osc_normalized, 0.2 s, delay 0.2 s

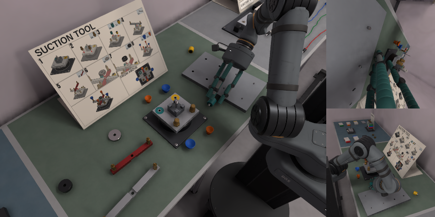R 53 -362 31, 76 10 -64, 21 90 39, 45. Camera 550 -136 675, -41 -41 -82, -71 70 0

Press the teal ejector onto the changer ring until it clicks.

[0.002, 0.000, -0.002, 0.000, 0.000, 0.000, 0.30]
